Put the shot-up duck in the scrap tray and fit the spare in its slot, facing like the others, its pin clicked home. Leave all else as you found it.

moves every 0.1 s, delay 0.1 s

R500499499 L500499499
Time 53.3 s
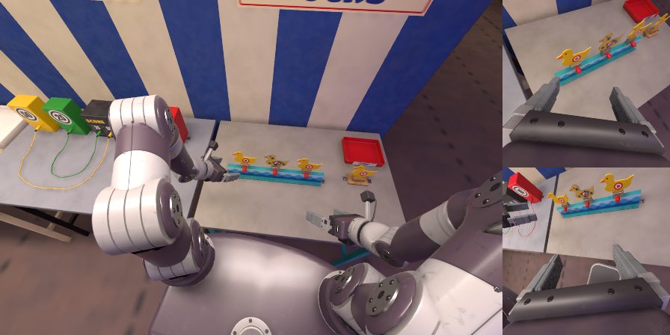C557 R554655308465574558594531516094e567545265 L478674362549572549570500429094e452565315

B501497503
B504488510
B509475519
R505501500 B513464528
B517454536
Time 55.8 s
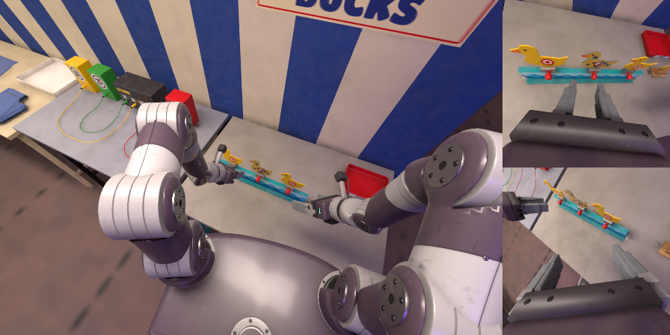C557 R544660323462578549591523534094e562547277 L488683363549572548579486440034e458571320

R470513541499484493460 L526535500495488489500
R469513541500483493460 L523533499496489489500
R470512541500484493473 L516526499498492491500
R470513540499484492500 L509519498499495494500e505525492
R470513541499484492500 L504510498499497497500
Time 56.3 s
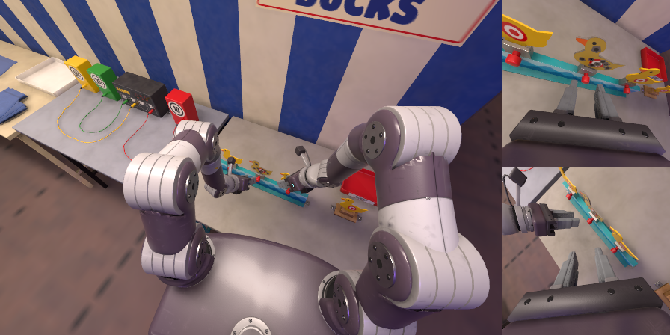C557 R527667346461585535579512560034e552554296 L500700363552567552584468457034e467591327

R470513541500483493500
R471513541500484493500
R471512542500484493500
R472512542500484493500
R473512540500485493500
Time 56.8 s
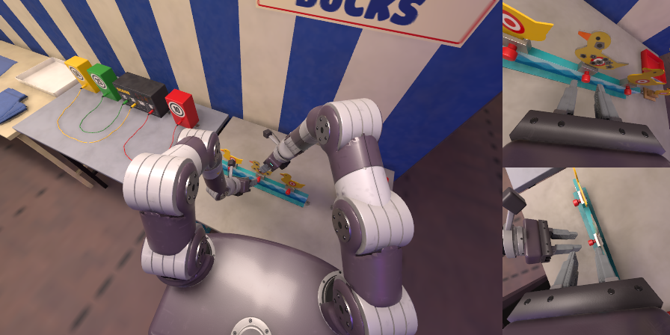C557 R512675369464591521558504581034e541566314 L500703363552567553585466459034e468595324

R478509532500488494500
R485506522500491496500
R493503511501496498500
hold
hold
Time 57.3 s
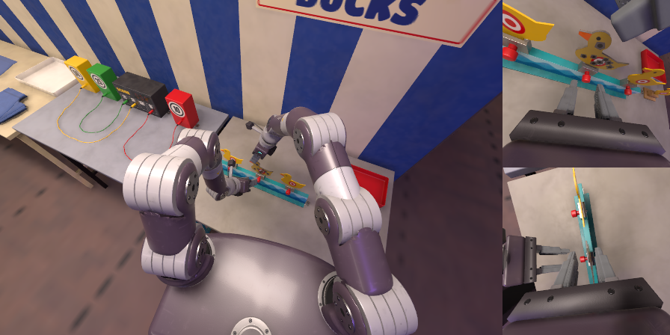C557 R503679381469594515544501590034e534581321 L500703363552567553585466459034e468594324

hold
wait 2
L501499498
R501498498 L501498498
hold
hold
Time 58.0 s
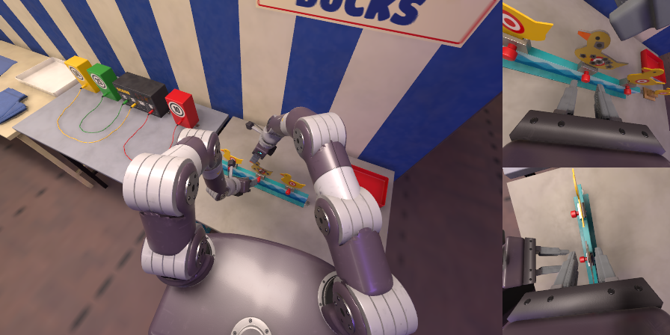C557 R503679381469594515545500590034e534581321 L500702363553567552585466459034e468594324

hold
L506508504501500499500
L512516509
Re500500500 L514520511e510523502
Re500500500 L514518511e509522499
Re501501501 L513515510e508519500
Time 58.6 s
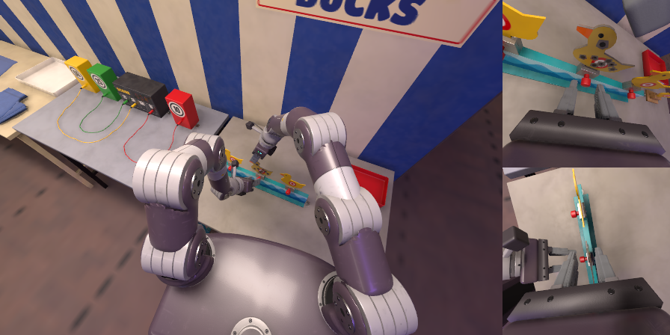C557 R503679381469594515545500590034e534581321 L504708366553566553584466458034e471601325

L510511508
L505505504
L501501500
hold
L500499499500500500466
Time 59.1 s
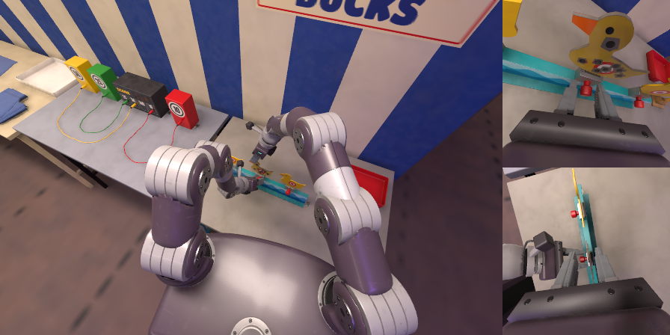C557 R503679381469594515545500590034e534581321 L508714370553566553584466458034e473607326

L501499499
hold
hold
hold
hold
hold
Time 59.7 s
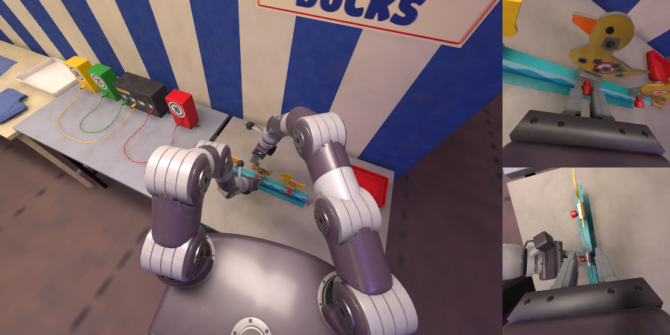C557 R503679381469594515545500590034e534581321 L508714370553566553584465458019e473607326

hold
R499511499 L497499491
R497523500 L493499483
R497531500 L489498474
R498532499 L487495470
R499529498 L489491474
R501523499 L492490478
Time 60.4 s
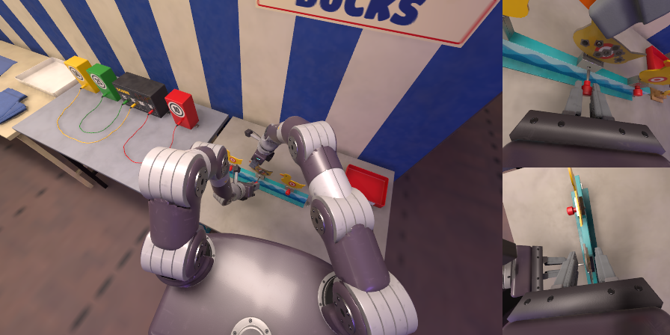C557 R502692382469594515544501590034e532591323 L504713361553566553584466459019e471605323

R502514500e500511501 L495493487e497493504
Re500505501
hold
R500498498500500500466
R500498498
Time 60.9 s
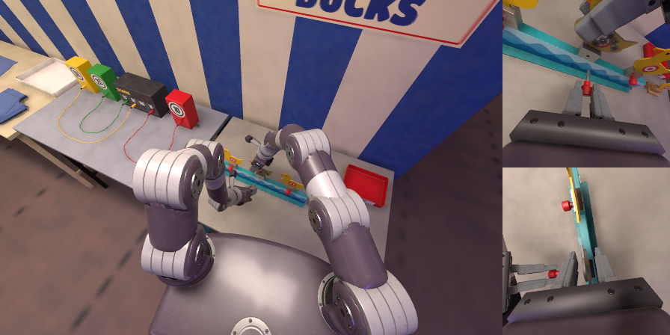C557 R502699382469594515544500590034e532597325 L501711356553566553584466458019e470603323

hold
hold
L501499499
hold
hold
R501487499
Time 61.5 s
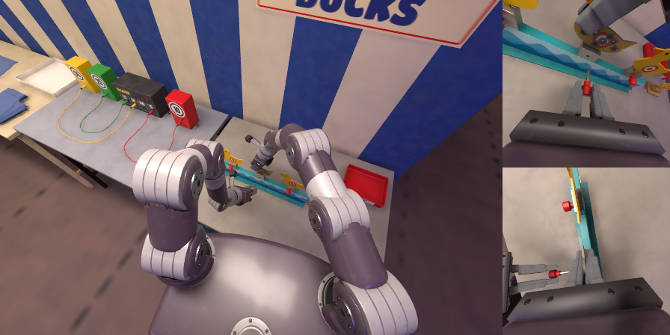C557 R502698382469594515544500590007e532597325 L501711356553566553584466458019e470603323

R502473499
R507462499500503501500
R513456498501506502500
R520452498500509504500
R525452498500511505500
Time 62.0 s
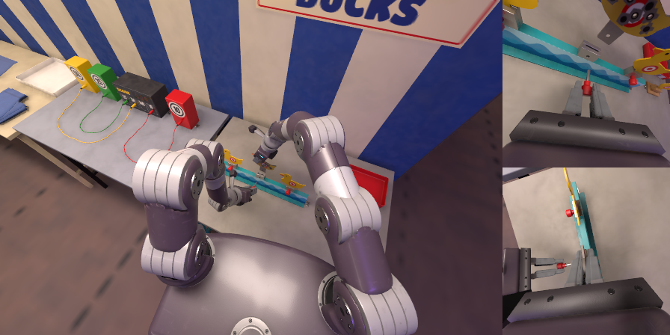C557 R506682382468593518550500587007e535584322 L502711356553566553584466458019e470603323

R528451499500512506500
R529453499500513506500
R532456500501514506500
R534461499501516507500
R537469499501517507500
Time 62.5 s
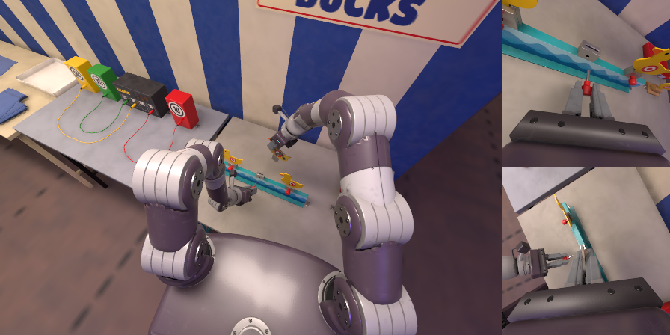C557 R521658382463588528569506572007e545564314 L501711356553566553584466458019e470603323

R538477499500517507500
R538486499500517508500
R537492499501517508500
R537496499501517507500
R537498499501517507500
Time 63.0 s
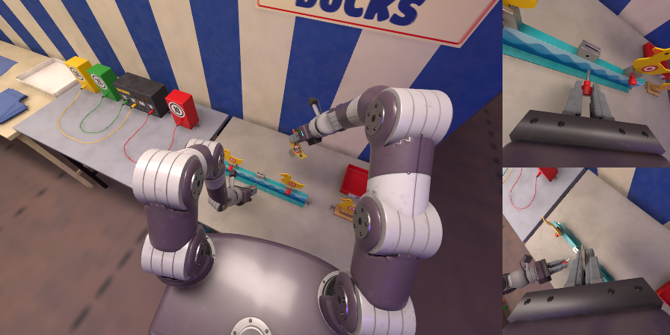C557 R539650382461583540585516550007e557556307 L501711356553566553584466458019e469603323

R537498499501517507500
R538498498501517507500
R538497498501517507500
R537498498501517507500
R538498499501518507500
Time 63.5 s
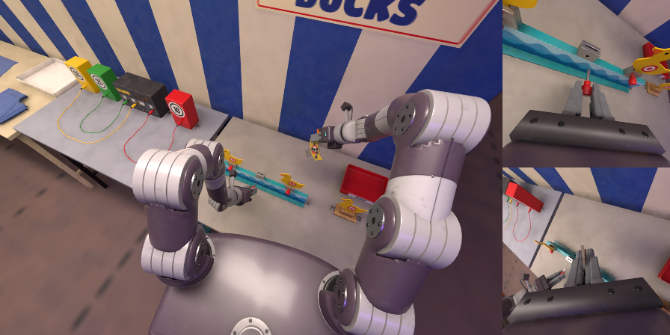C557 R559649381464577553593529522007e567555304 L501710356553566553584466458019e469603323

R537499499501517507500
R538499498501517507500
R538498498501517507500
R538499498501517508500
R537502498501517508500
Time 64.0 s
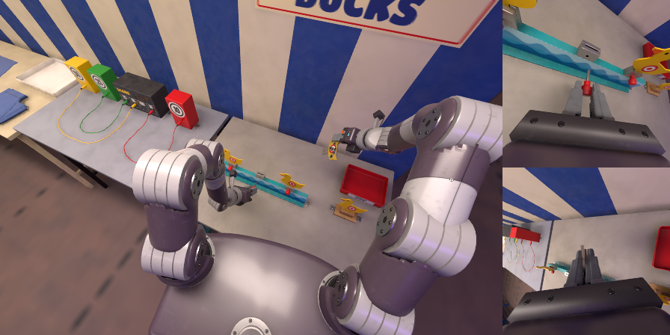C557 R582649381474570566590543490007e576556301 L501710356553566553584466458019e469603323

R538506498501518507500
R538509498501518507500
R538513498501517507500
R538517498501517507500
R538522498501517507500
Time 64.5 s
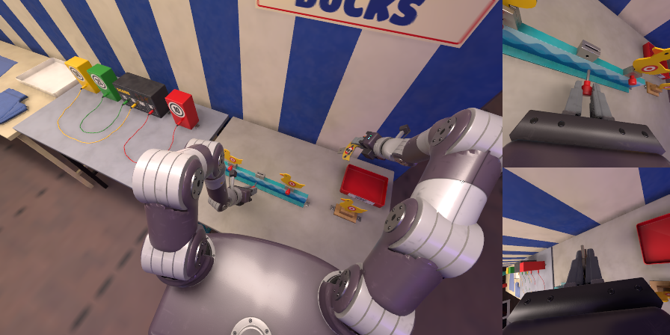C557 R603654380486566574575556464007e586562301 L501710356553566553584466458019e469603323

R538526497500518507500
R538530497500518507500
R538534497501517507500
R536537497501517507500
R536539496501517507500
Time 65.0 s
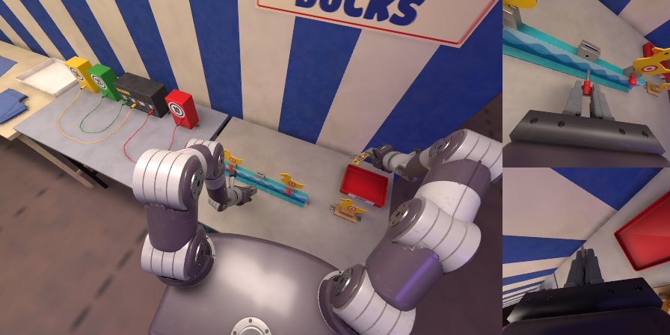C557 R622669379499564577554565446007e596576303 L501710356553566553584466458019e469603323

R535540496501516506500
R535540496501516506500
R534539497501516506500
R532537497501516506500
R526529497501513505500
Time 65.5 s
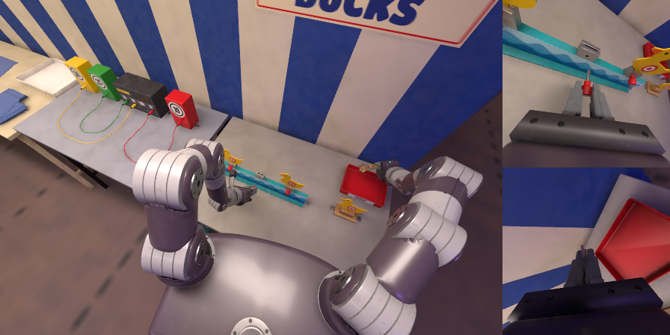C557 R644693378515564576524572435007e605599304 L501710356553566553584466458019e469603323

R518521497500509503500
R508509498500505501500
R501501499
R498498500
hold
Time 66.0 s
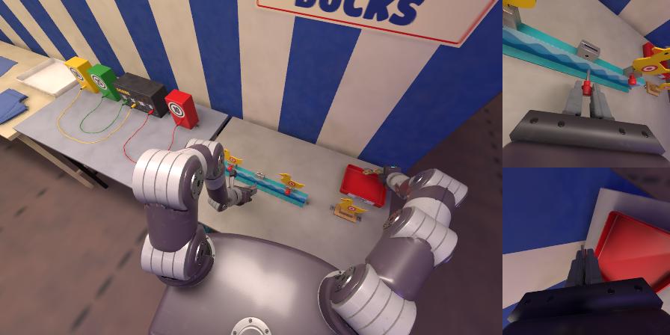C557 R651701377521564574513573433007e607610303 L501710356553566553584466458019e469603323

hold
hold
R498498500
R497497500
hold
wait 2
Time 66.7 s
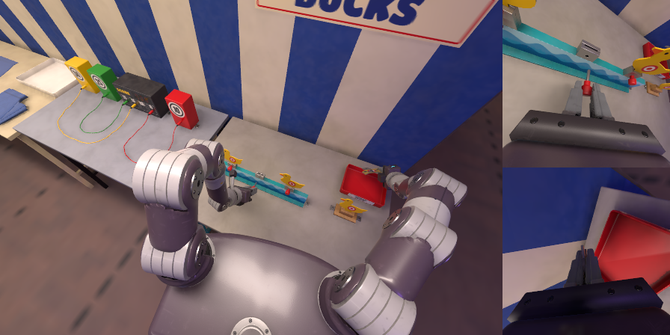C557 R650701377521564574513573433007e607610304 L501710356553566553584466458019e469603323

R498511497
R498524495
R499533494
R499534494501500500500
R499528495
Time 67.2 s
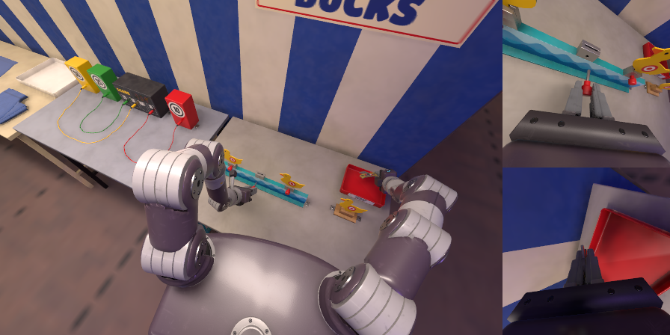C557 R650710376520564574513573433007e607619303 L501710356553566553584466458019e469603323

R499519497500500500540
R499509498500500500540
R498502498500500500540
R498499499500500500513
hold
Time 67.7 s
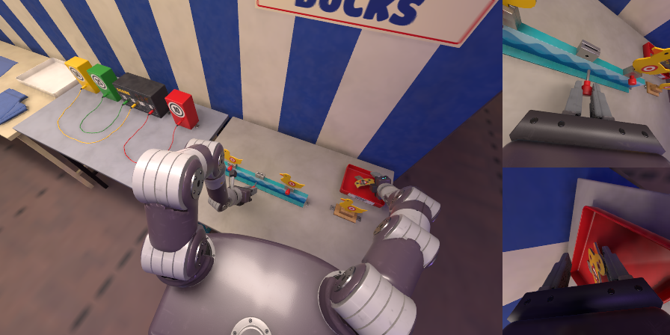C557 R650720375520564574513573433059e606630301 L501710356553566553584466458019e469603323

hold
hold
R501496490
R503493481
R504489477
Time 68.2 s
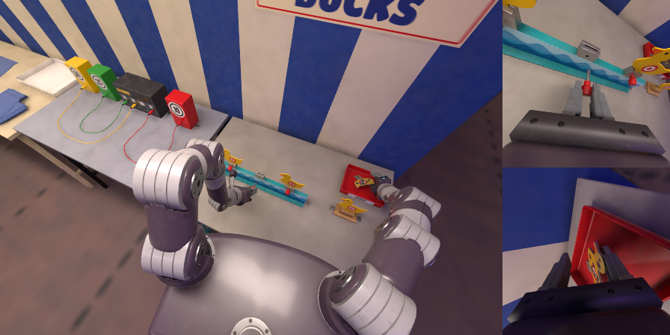C557 R650719374520564574513573433060e607629301 L501711356553566553584466458019e469603323

R503483478
R502471481500500500500
R499460485499501501474
R492454488496501504500
R484453490494502507500
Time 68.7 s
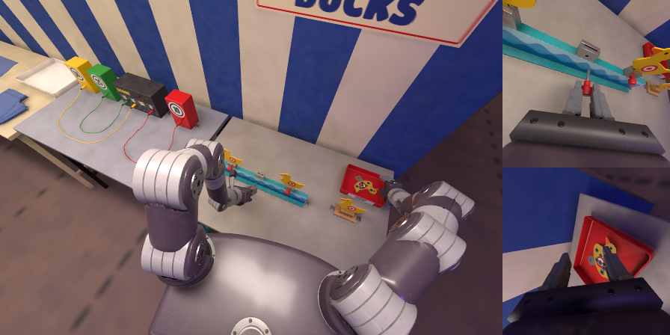C557 R652710364520564574513573433060e611612297 L501710356553566553584466458019e469603323

R476460489491503510500
R471469488489504512500
R469482488487505513500
R468494488487505514500
R468500487487505514500
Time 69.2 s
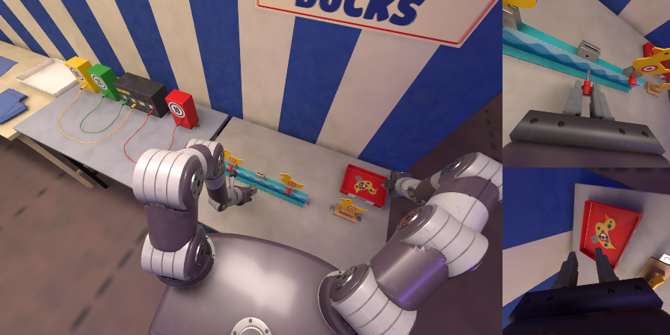C557 R642690358514576563497564423034e607585298 L501710356553566553584466458019e469603323

R467501487488505514500
R467501487488505513500
R466501486487505513500
R467500486487505514500
R467500486488505514500
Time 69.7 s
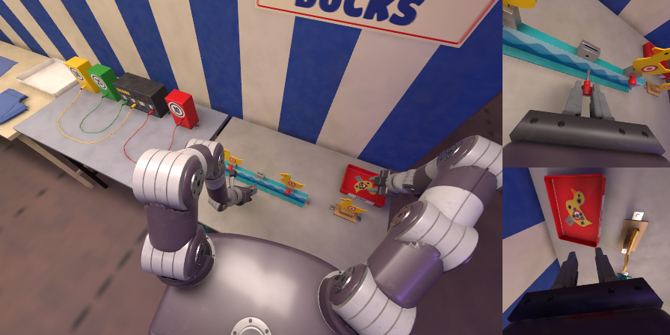C557 R626690352499590544476542413034e601578302 L501710356553566553584466458019e469603323

R467501485487505513500
R467500486487505513500
R468500486487505513500
R471501488489504512500
R478508491492503509500
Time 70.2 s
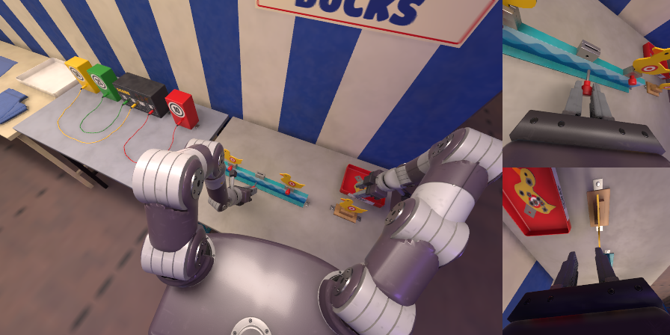C557 R608691345478595523459512410034e598576304 L501710356553566553584466458019e469603323

R488514494495502506500
R494511496
hold
hold
hold
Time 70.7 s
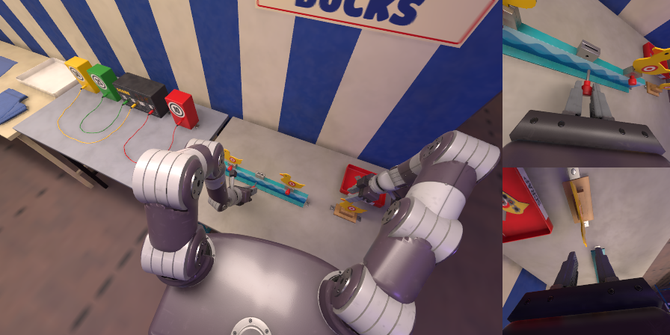C557 R601695342469594516455500411034e598581307 L501711356553566553584466458019e469603323

R500512498
R500526497500499500500
R500535497
R500537498
R500534498
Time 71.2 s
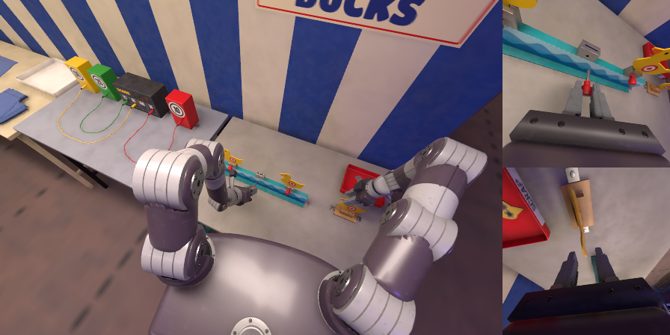C557 R602705342469594515456500410034e600589308 L501710356553566553584466458019e469603323

R499526499
R499514499
hold
hold
R499499499500500499466
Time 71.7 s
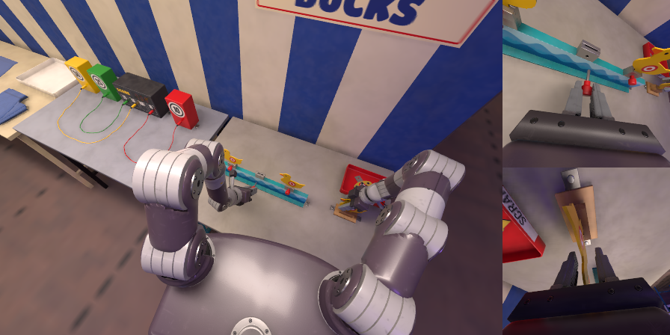C557 R602717342469594515456500410034e601600310 L501710356553566553584466458019e469603323

hold
R499499499500500500500
hold
hold
hold
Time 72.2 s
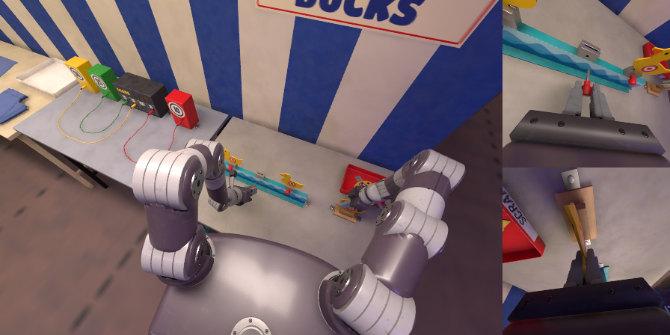C557 R602717342469594515456500410007e601600310 L501710356553566553584466458019e469603323

hold
hold
R500499499
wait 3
R499487499
R499474499
R495462500
R491456502
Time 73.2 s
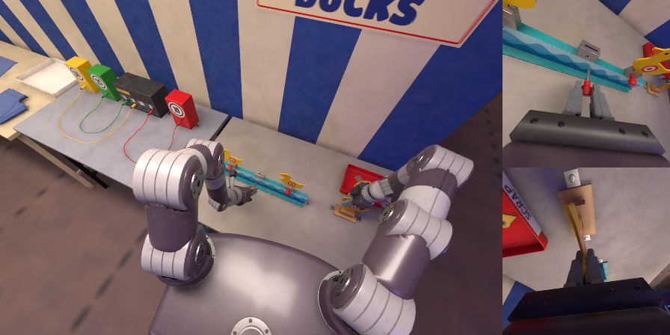C557 R602710342469594515456500410007e600595309 L501711356553566553584466458019e469603323

R486451504
R483449506
R482449507
R480449507
R476452509
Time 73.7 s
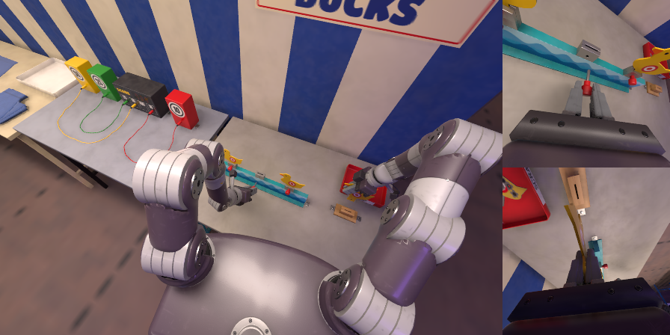C557 R594684345470594516456501410007e592573306 L501711356553566553584466458019e469603323

R471455511
R465462513
R459469515
R455478518
R452486519
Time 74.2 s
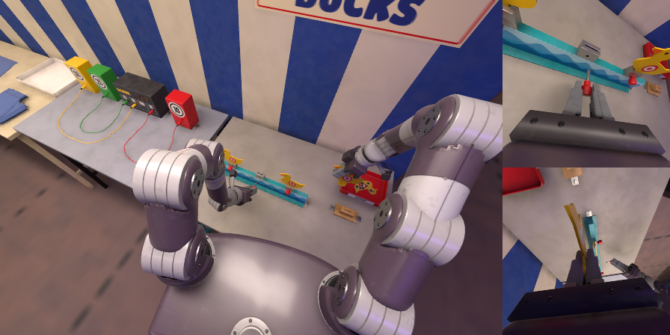C557 R577664352470594515456500410007e578557303 L501710356553566553584466458019e469603323

R450492519500500500500
R450496518
R450498519
R450499519
R450499519
